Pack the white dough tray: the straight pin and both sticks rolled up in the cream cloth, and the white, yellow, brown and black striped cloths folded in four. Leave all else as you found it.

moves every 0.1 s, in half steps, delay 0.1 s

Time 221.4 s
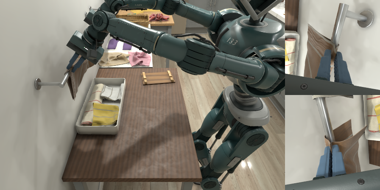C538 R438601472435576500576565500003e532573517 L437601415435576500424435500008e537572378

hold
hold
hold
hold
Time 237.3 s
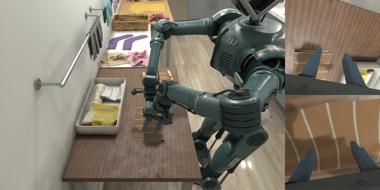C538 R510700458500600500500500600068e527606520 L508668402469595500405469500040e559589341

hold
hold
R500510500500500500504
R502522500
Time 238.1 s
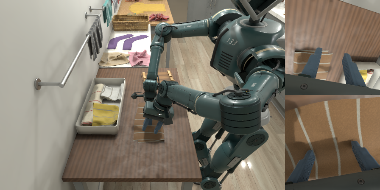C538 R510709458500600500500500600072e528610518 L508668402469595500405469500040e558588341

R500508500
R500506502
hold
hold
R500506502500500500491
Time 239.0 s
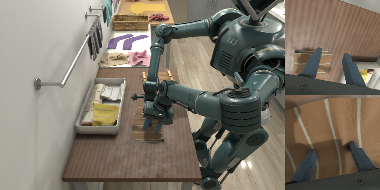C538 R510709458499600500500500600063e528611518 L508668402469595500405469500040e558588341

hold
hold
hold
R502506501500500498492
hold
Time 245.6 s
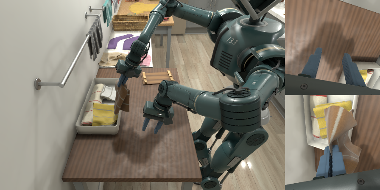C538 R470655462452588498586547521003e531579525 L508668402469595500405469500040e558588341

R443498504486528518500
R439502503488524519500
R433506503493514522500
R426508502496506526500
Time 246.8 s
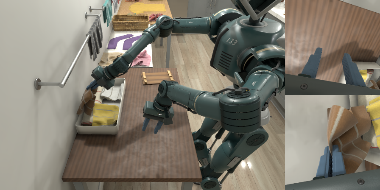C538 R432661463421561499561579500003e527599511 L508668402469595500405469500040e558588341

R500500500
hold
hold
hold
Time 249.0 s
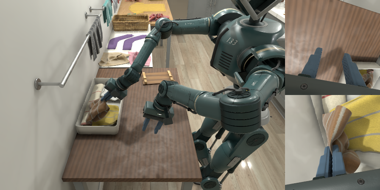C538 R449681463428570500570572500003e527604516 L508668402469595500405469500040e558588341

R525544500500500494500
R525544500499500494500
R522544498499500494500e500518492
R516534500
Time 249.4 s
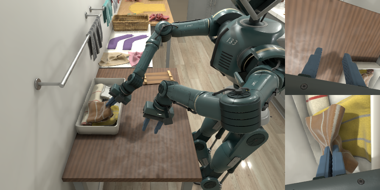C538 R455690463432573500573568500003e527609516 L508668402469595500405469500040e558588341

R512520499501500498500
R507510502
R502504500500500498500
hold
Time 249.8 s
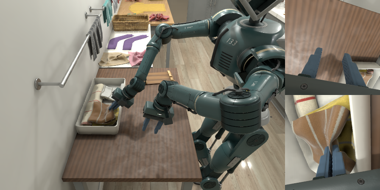C538 R457694463433574500574567500003e527610515 L508668402469595500405469500040e558588341

hold
hold
R496496501500500500513
R494490501500500500525
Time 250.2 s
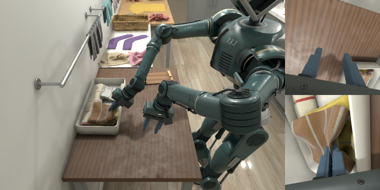C538 R457694463433574500574567500006e527610515 L508668402469595500405469500040e558588341

R490488501
R492490500
R496492499
R502490500 L500498500
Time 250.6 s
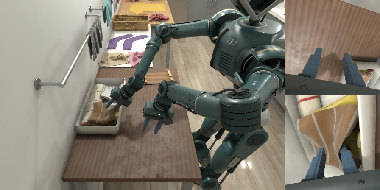C538 R455692463433574500574567500028e527609515 L508668402469595500405469500040e558588341

R513480501 L496494501500500502500
R521466501 L490486502
R529446501 L482472509501500504500
R532432504500500500503 L475460515500500506500
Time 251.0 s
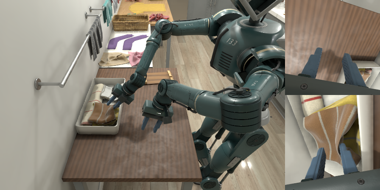C538 R459685463433574500574567500028e527602519 L506665403467595500405467500040e558587341

R530424513 L468450520500500508500
R526426522 L463444526501500510500e485470520
R524426531500500498500 L460440531501500510500
R522428538500500498504 L459438533500500508500
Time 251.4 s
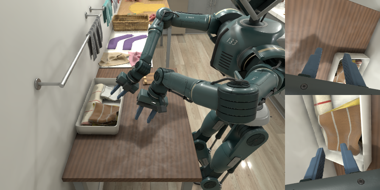C538 R465669468433574499574567500031e529590528 L498653408461592500408461500040e555581345

R517432541e522442546 L459438535500500508500
R512430540e523448542 L458438537501500510504
R508428539501500498500e525454543 L457438535501500510500
R503426538501500496504e527456541 L457438535498500509500
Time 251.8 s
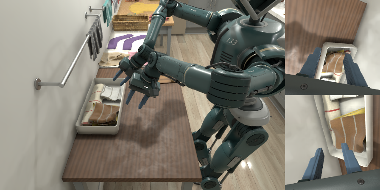C538 R468653477434575500575566500035e534579538 L489640416455589500411455500044e551576352

R501426535e528460536 L459440535500500508500
R499426535e529462534 L458440537500500508500
R497426536500500498500 L459440535500500508500
R495424536500500498504 L458438537500500508500
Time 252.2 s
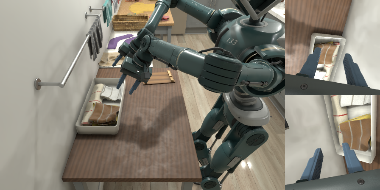C538 R468637484435576499576565500039e540570546 L480627424450587500413450500044e547571360

R492426535 L458442537500500508500
R490426535501502498500 L458444537500500508503
R486426536 L458442537500500508500
R484428535500500498504 L460442539500500508500
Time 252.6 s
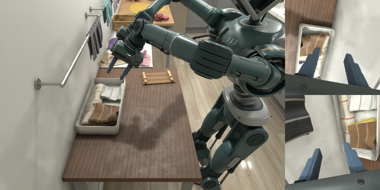C538 R466621492436577500577564500043e546566552 L471615432445584500416445500047e543567369

R482428535500500498500 L460444539500500508500
R480426536500500498500e518480506 L460444539500500508500
R478428534501500498500 L460446537500500508500
R475430533 L462448536500500508500e493482555
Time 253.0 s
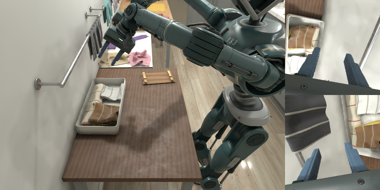C538 R462606500438578500578562500047e549562553 L463603440441581500419441500047e541564380

R480448526500500498500 L470462530500500506500
R486466518 L480474519
R492484508 L490486509501500504500
hold
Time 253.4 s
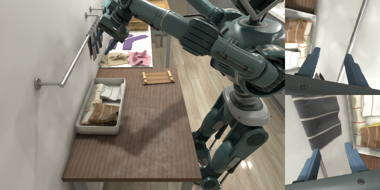C538 R458597504438579499579562500047e550561553 L458597445438579500421438500047e540562387

hold
hold
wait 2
B500499500
B500495500
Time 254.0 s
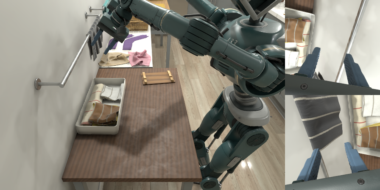C538 R458597504438579500579562500047e550561553 L458597445438578500422438500047e540562387

B500490500
B500484500
B500480500
B500476500
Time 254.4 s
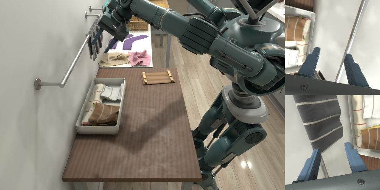C538 R458597508438579500579562500047e550561559 L458597450438578500422438500047e540562393

B500472500
B500468501
B500465501
B500464500
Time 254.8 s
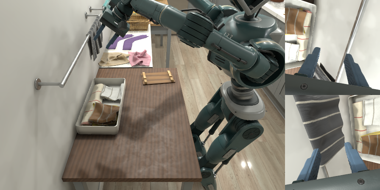C538 R458597521438579499579562500047e549561572 L458597462438578500422438500047e540562406

B500463500
B500463501
B500463501
B500465500
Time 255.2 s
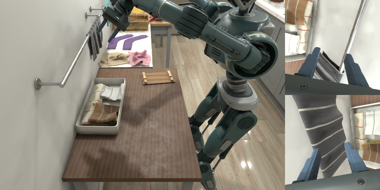C538 R458597539438579499579562500047e549561588 L458597480438578500422438500047e540562422

B500467500
B500470500
B500472500
B500476500
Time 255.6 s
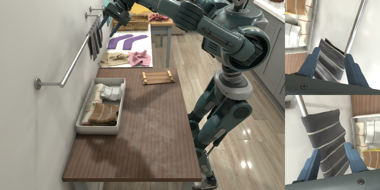C538 R458597551438579499579562500047e549561601 L458597492438578500422438500047e540562436

B500481500
B500486500
B500491501
hold
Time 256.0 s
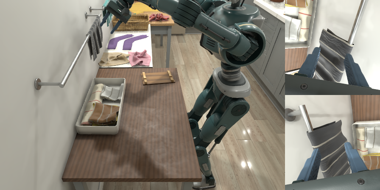C538 R458597558438579499579562500047e549561608 L458597500438578500422438500047e540562442

hold
hold
R488496501 L486496501
R472492503500500502500 L470492503
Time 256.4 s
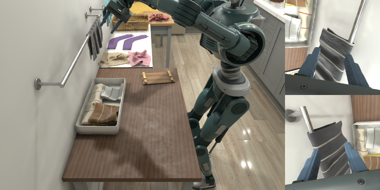C538 R457597558438579499579562500047e548561607 L458596499438578500422438499047e540562443

R453492503 L452494506500500502500
R443496502501500504500 L441500504
R438506501 L439510505499500502500
R443516502501500504500 L446520505499500504500
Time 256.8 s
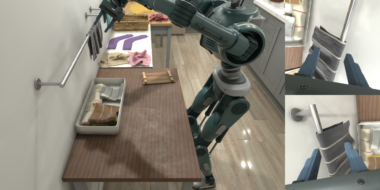C538 R447596559437578500578563501047e543564601 L447596500437578500422437499047e536567452

R459518502 L458522504
R476514502 L473518501
R488508501 L490508501
hold
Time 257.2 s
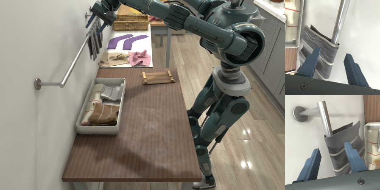C538 R439600559436577500577564501047e539567597 L439600501436577500423436499047e534571457

L500500500
hold
hold
R494506501 L494506500
R488514501500500500495 L487512499500500500495
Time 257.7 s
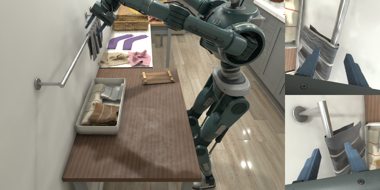C538 R439600559436577500577564501047e539567597 L439600501436577500423436499047e534571457

R482522501 L482522501
R478526502 L479526499
R482520502 L483520498
R488514501 L489512499
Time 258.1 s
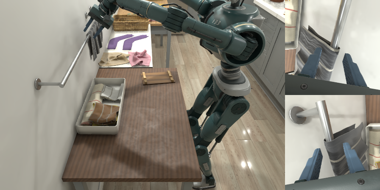C538 R435605559436577500577564501042e537571594 L435605501436577500423436499042e532575461

L494506501
R500502500 L498502500
hold
hold
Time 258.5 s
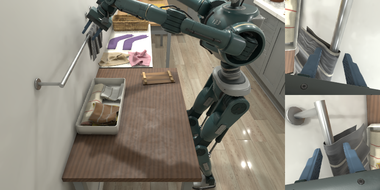C538 R434606559436577500577564501042e536571594 L434606501436577500423436499042e532576461

R500500500500500500497 L500500500500500500497
hold
R500500500500500500497 L500500500
L500500500500500500497
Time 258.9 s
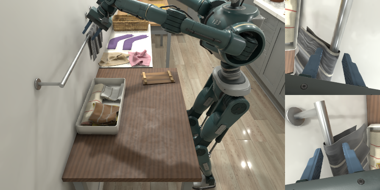C538 R434606559436577500577564501036e536571594 L434606501436577500423436499039e532576461

R500500500500500500497
L500500500500500500497
R500500500500500500497
L500500500500500500497
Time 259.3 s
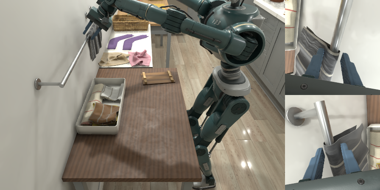C538 R434606559436577500577564501030e536571594 L434606501436577500423436499033e532576461

R500500500500500500497
L500500500500500500497
R500500500500500500497
L500500500500500500497
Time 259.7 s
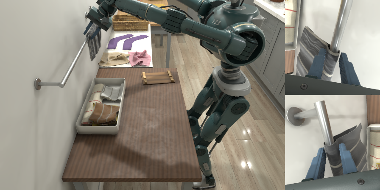C538 R434606559436577500577564501024e536571594 L434606501436577500423436499027e532576461

R500500500500500500497
L500500500500500500497
R500500500500500500497
L500500500500500500497
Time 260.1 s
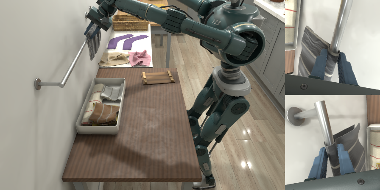C538 R434606559436577500577564501019e536571594 L434606501436577500423436499022e532576461

hold
R500502500 L500498500500500500497
hold
hold
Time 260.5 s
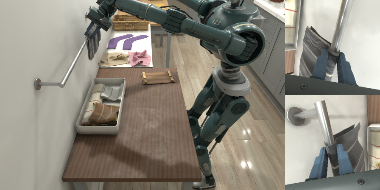C538 R434606559436577500577564501019e536571594 L434606501436577500423436499019e532576461

L498500500500500502496
L498500500500500502509
hold
hold
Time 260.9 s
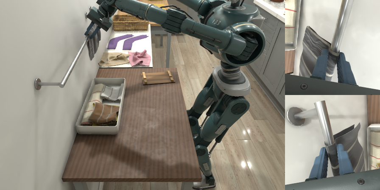C538 R434606559436577500577564501019e536571594 L434606501436577500423436499019e532576461

hold
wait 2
R502500500500500500497 L500496500500500500508
R504498499500500500508 L502494500
R506496500 L504492499
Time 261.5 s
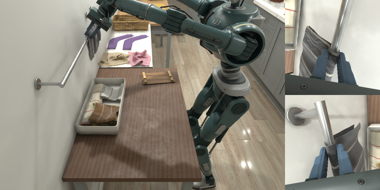C538 R434606559436576500576564501019e536571594 L434606501436577500423436499019e532575461

R508492500 L506490499
R508492500 L506490500
R508492500 L504490501
R508492500 L504492501
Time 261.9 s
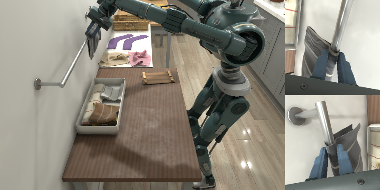C538 R435605559436576500576564501019e537570595 L435605501436577500423436499019e532574460

L504492501
R506494499 L504492499
R506494500 L504492499
R506496500500500500508 L502494500500500500508
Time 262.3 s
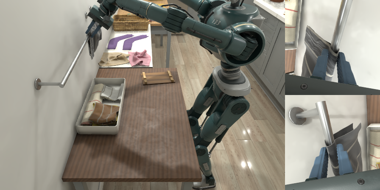C538 R436604559436576500576564501017e537570595 L436603501436577500423436499018e533573459

R502498501500500500508 L500500500500500500508
R500498500 L500502500500500500508
R502498500500500500497 L500500500500500500508
R502496500 L500500500500500500508
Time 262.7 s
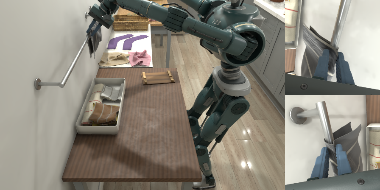C538 R437603559435576500576565501012e538569596 L436603501436577500423436499014e533573459

R500498502500500500497 L502500501500500500508
R502496500 L502498500500500500508
R502496500500500498497 L502498500500500500508
R502496500 L502498500500500500508
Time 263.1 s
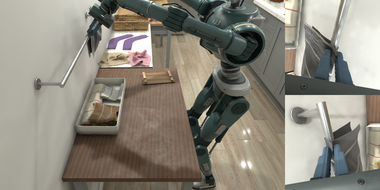C538 R437602559436576500576564501006e538569596 L437602501436577500423436499010e533573458

L502498500500500500508
R500504502500500500500 L500500502500500500508
R500504502 L500500502500500500508
L500500502500500500508
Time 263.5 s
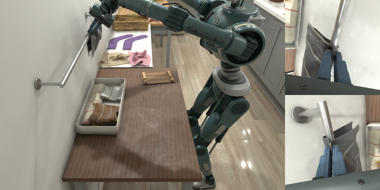C538 R437601559436576500576564501004e538569597 L437602501435576500424435499006e533572458

L498502500500500500508
L498502500500500498508
hold
L500504500500500498508
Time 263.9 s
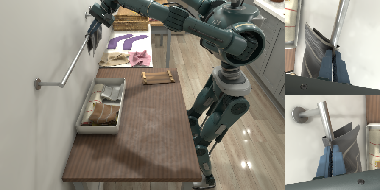C538 R438601559436576500576564501004e538568597 L437601501436576500424436499005e533572459

hold
hold
hold
hold
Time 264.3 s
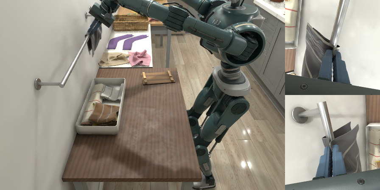C538 R438601559436576500576564501003e538568597 L437601501435576500424435499004e533572458

hold
hold
hold
hold
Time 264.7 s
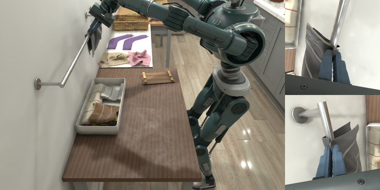C538 R438601559436576500576564501003e538568597 L437601501435576500424435499004e533572458

hold
hold
hold
hold
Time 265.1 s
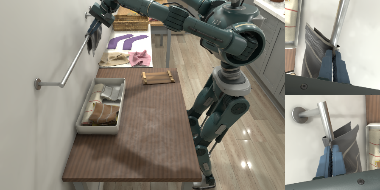C538 R438601559436576500576564501003e538568597 L437601501435576500424435499004e533572458

hold
hold
R508490500 L510490499500500500490
R523474500 L525474500
R539456498 L541456498500500498500
